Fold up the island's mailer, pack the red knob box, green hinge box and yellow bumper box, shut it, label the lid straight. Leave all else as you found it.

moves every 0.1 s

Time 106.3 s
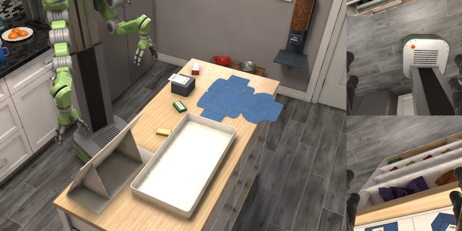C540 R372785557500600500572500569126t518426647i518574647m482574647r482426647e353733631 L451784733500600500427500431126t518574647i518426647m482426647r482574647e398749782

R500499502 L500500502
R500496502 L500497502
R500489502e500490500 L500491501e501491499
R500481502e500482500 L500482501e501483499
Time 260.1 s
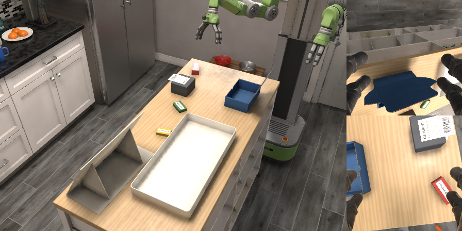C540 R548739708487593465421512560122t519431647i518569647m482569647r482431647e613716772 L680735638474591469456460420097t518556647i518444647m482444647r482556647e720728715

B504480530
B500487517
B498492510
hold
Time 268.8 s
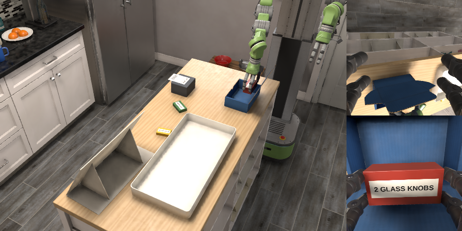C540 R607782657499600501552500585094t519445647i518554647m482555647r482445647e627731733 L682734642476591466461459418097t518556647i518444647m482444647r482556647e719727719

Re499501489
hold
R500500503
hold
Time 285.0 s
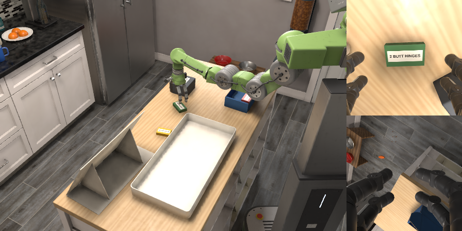C540 R709734669493591540501540409029t519477647i518523646m482523647r482477647e713729586 L502789641502600500459501591106t518561647i518439647m482439647r482561647e561726591

hold
hold
hold
hold
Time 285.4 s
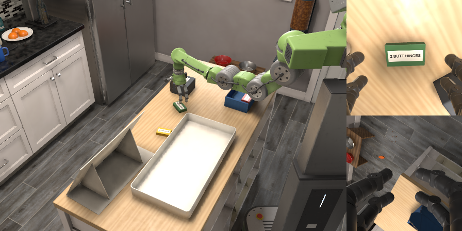C540 R710734669493591540501541409029t519477647i518523646m482523647r482477647e713729586 L503788641500600500459500591106t518561647i518439647m482439647r482561647e562727591

L502499500
L503498500
hold
hold
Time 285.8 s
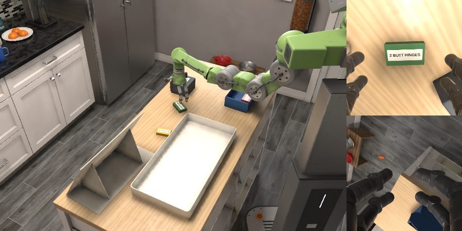C540 R710734669493591540501540409029t519477647i518523646m482523647r482477647e713729586 L503788642500600500459500591106t518561647i518439647m482439647r482561647e562727591

hold
L504518501500496500500
L506537502500493500500
L507541501500495500500
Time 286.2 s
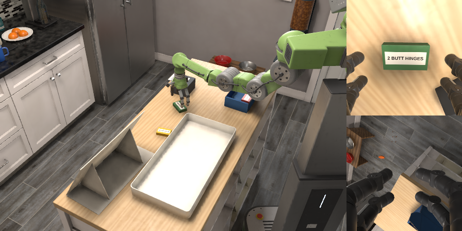C540 R710734669493591540501541409029t519477647i518523646m482523647r482477647e713729586 L505798642501600500454500589106t518561647i518439647m482439647r482561647e562730591

L503531501t500495500i500502500m500502500r500498500
L502527500500499501500t500493500i500504500m500504500r500496500
L502523498m500504500r500496500
L502514498t500498500i500504500m500505500r500496500
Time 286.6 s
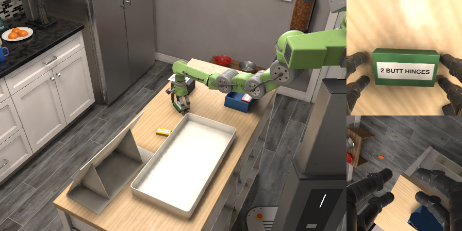C540 R710734669493591540501540409029t519477647i518523646m482523647r482477647e713729586 L505809642500600499453501588096t518555647i518443647m482442647r482558647e562733592

Li500504500m500505500r500496500
Lt500499500i500504500m500505500r500496500
L501499499i500504500m500505500r500495500
Lt500498500i500504500m500505500r500495500
Lt500497500i500504500m500505500r500495500
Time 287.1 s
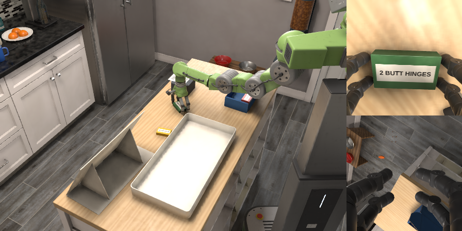C540 R710734669493591540501540409029t519477647i518523646m482523647r482477647e713729586 L505810643500600500453500588090t518554647i518448647m482449647r482552647e562733592

Lt500497500i500504500m500505500r500495500
Lt500497500i500504500m500505500r500495500
Lt500497500i500504500m500501500r500501500
Lt500496500i500505500m500499500r500501500
Lt500499500i500501500m500501500r500498500
Lt500492500i500512500m500514500r500485500
Lt500483499i500525497m500526497r500473498
Lt500476497i500534494m500534494r500466495
Lt500477498
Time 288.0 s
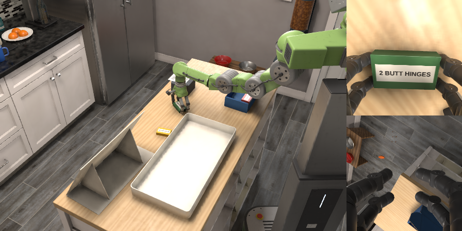C540 R710734669493591540501540409029t519477647i518523646m482523647r482477647e713729586 L505810643500600500453500588079t518549647i518454647m482454646r482548647e562733592

hold
L500498498
hold
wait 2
L503495497
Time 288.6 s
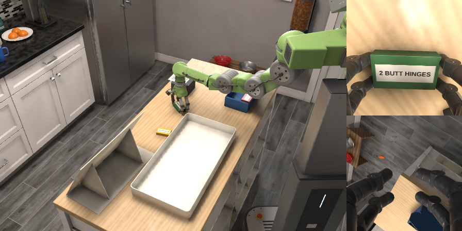C540 R710734669493591540501540409029t519477647i518523646m482523647r482477647e713729586 L505810642500600500453500588079t518549647i518454647m482454646r482548647e562733592

L506492495
L509488492
L511485491
L512477494
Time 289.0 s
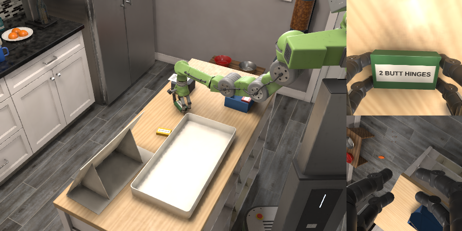C540 R710734669493591540501540409029t519477647i518523646m482523647r482477647e713729586 L507806640500600500453500588079t518549647i518454647m482454646r482548647e566737589

L512468499
L512457506
L513452511500501499500
L519456513500504499500
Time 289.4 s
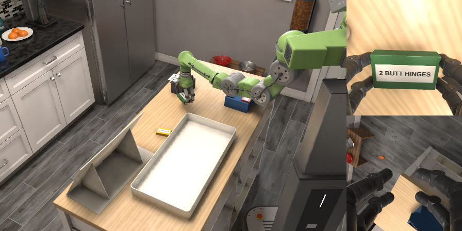C540 R710734669493591540501540409029t519477647i518523646m482523647r482477647e713729586 L512790642500600501453499589079t518549647i518454647m482454646r482548647e569734589

L527465513500509500500
L539479513499517500500
L548489512499523499500
L553495512499526499500
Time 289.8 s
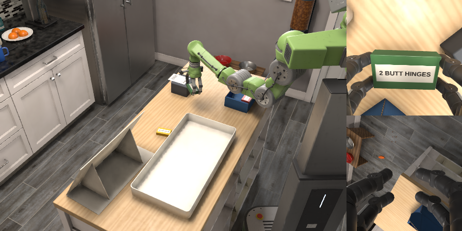C540 R710734669493591540501540409029t519477647i518523646m482523647r482477647e713729586 L526781648499600500473499596079t518549647i518454647m482454646r482548647e577732590

L554496512500527499500
L554497512500527499500
L554497511499526499500
L555497512499527499500
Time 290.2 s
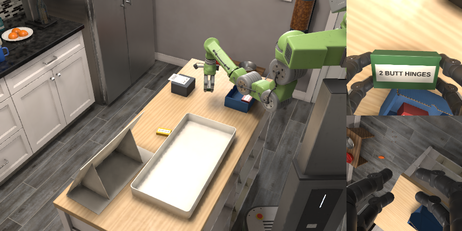C540 R710734669493591540501540409029t519477647i518523646m482523647r482477647e713729586 L548779653500600500511500599079t518549647i518454647m482454646r482548647e588733588

L554497512500527499500
Re500501501 L554498511500526500500e523496499
L554500511500523500500
L554503511500514499500
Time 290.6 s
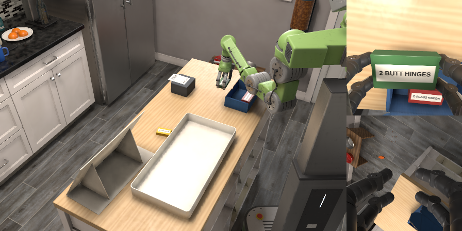C540 R710734669493591540501541409029t519477647i518523646m482523647r482477647e713728586 L571779658499600500546500589079t518549647i518454647m482454646r482548647e598733587

L552506511500505499500
L551508511
L548509510
L531505506
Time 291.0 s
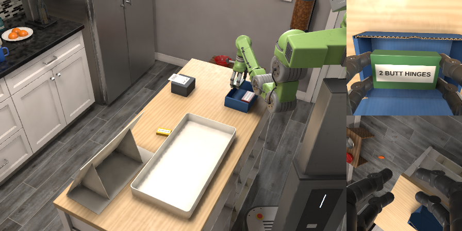C540 R710734669493591540501540409029t519477647i518523646m482523647r482477647e713729586 L592783663500600500550500587079t518549647i518454647m482454646r482548647e606735588

L512500502
L501498499
hold
hold
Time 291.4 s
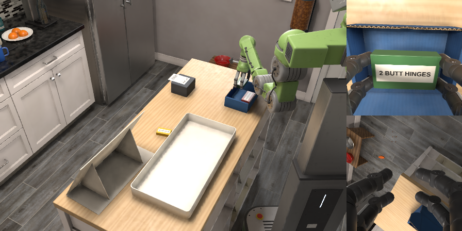C540 R710734669493591540501540409029t519477647i518523646m482523647r482477647e713729586 L595783663500600500550500587079t518549647i518454647m482454646r482548647e607736589

hold
L499499499
L499500499
hold
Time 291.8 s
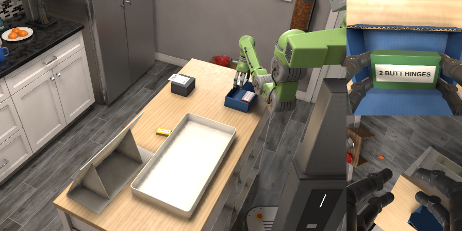C540 R710734669493591540501540409029t519477647i518523646m482523647r482477647e713729586 L594783664500600500550500587079t518549647i518454647m482454646r482548647e607736589

L500499499
hold
hold
L499517499
L498535500
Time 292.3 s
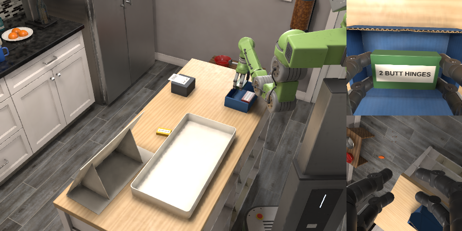C540 R710734669493591540501540409029t519477647i518523646m482523647r482477647e713729586 L594788664500600500550500587079t518549647i518454647m482454646r482548647e607737589

L499542500
L500536500
L500532498
L500527498
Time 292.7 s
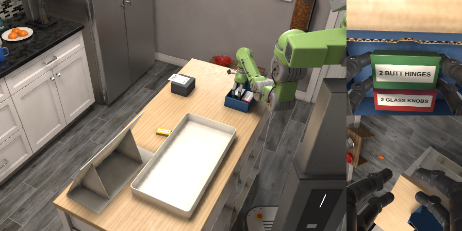C540 R710734669493591540501540409029t519477647i518523646m482523647r482477647e713729586 L594803664500600499550500587079t518549647i518454647m482454646r482548647e607744588

L500520498
L501515498t500483499i500524497m500525497r500475497
L501508499t500494500i500508500m500508500r500491500
Lt500501500i500499500m500499500r500501500
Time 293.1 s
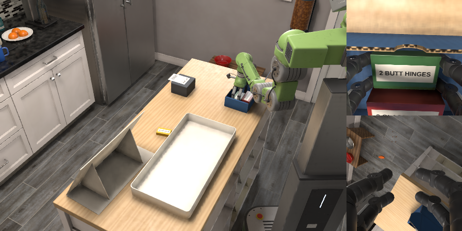C540 R710734669493591540501540409029t519477647i518523646m482523647r482477647e713729586 L594809664500600500550500587080t518549647i518453647m482453647r482549647e607747588

L500499499t500501500i500499500m500499500r500501500
Lt500502500i500499500m500499500r500502500
Lt500502500i500498500m500498500r500502500
Lt500505500i500494500m500494500r500505500
Lt500507500i500491500m500491500r500508500
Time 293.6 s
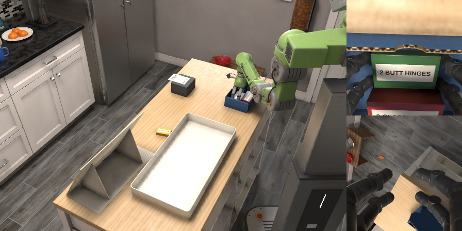C540 R710734669493591540501540409029t519477647i518523646m482523647r482477647e713729586 L594809664500600500550500587090t518554647i518448647m482448647r482554647e607747587

Lt500505500m500493500r500505500
Lt500502500
hold
hold
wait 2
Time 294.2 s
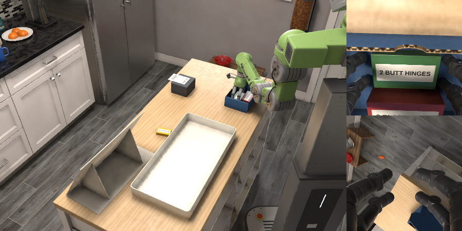C540 R710734669493591540501540409029t519477647i518523646m482523647r482477647e713729586 L594809664500600500550500587099t518557647i518443647m482443647r482557647e607747587

L500476499
L499454498t500495500i500502500m500503500r500497500
L494442496t500489500i500508500m500508500r500492500
L489445491t500487500i500512500m500512500r500488500
